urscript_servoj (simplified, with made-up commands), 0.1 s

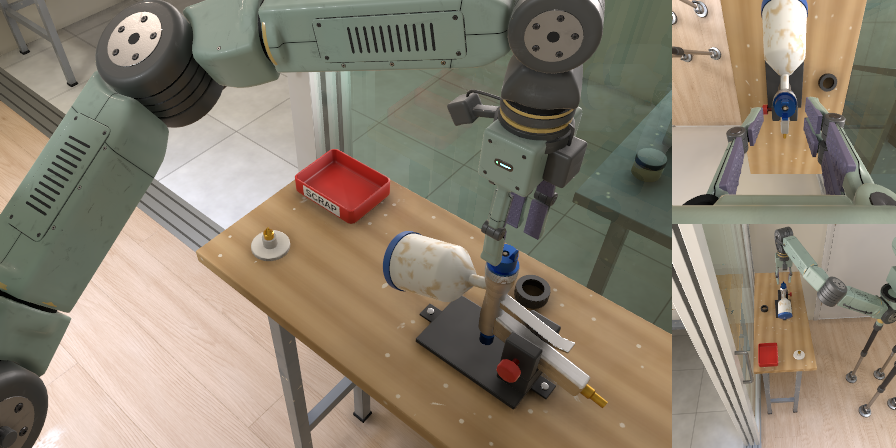R joints -10 118 85 78 63 100 -155, 682 -307 224, 0 0 -100, 99 -12 0, 50. Torso joints 599. Base. Camera 219 -448 714, 54 44 -72, 59 -80 -5
servoj([-0.1671, 2.0619, 1.4817, 1.3569, 1.1005, 1.7474, -2.7041])
rq_move(150)
set_torso([0.599])
set_base([0.000, 0.000, 0.0000])

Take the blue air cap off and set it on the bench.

servoj([-0.1778, 2.0429, 1.4948, 1.3918, 1.1133, 1.7178, -2.7158])
set_base([0.000, 0.000, -0.0001])
